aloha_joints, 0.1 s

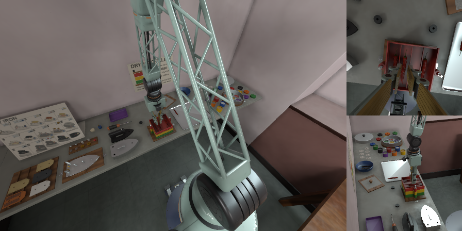R joints -1 38 130 -1 11 3, 602 14 131, 0 0 -100, -1 -100 0, 17. Torso joints 252. Base. Head -28 49. Camera 49 174 838, 58 -31 -75, -47 -88 0
[-0.026, 0.668, 2.277, -0.010, 0.200, 0.045, 0.10, 0.252, 0.000, 0.000, 0.000, -0.485, 0.851]

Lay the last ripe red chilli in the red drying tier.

[-0.001, 0.625, 2.256, -0.007, 0.264, 0.087, 0.16, 0.252, 0.000, 0.000, 0.000, -0.482, 0.848]
